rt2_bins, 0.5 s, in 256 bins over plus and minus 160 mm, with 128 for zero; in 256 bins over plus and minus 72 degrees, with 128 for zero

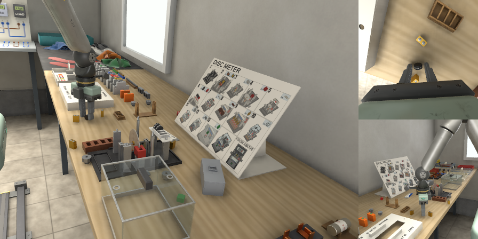R 404 121 20, 0 0 -100, 50 -86 0, 32. Base. Camera 229 -834 414, 49 79 -38, 87 -49 10

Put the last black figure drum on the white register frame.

0 128 128 128 129 128 128 229 128 128 128
